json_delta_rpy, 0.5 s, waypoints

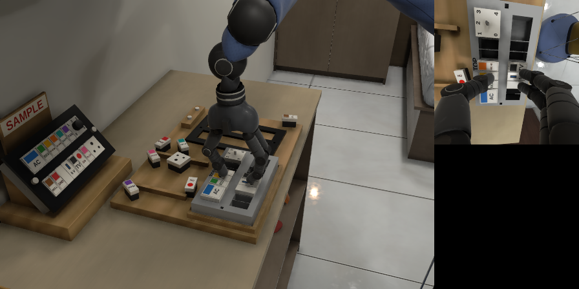R 697 57 101, -9 1 -100, -98 16 10, 49, tips 0 -37 178, 15 34 178, -15 35 178. Base. Camera 587 876 697, 16 -83 -54, -98 -18 -1

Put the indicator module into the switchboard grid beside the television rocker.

{"arm": {"position": {"x": 26.1, "y": -0.2, "z": 11.3}, "rotation": {"roll": 1.2, "pitch": 0.1, "yaw": 23.6}, "grip": 0.35, "thumb": {"thumb_x": 0.0, "thumb_y": -2.0, "thumb_z": -1.1}, "index": {"index_x": 0.0, "index_y": 3.0, "index_z": 0.0}, "middle": {"middle_x": 0.0, "middle_y": 2.0, "middle_z": 0.0}}}
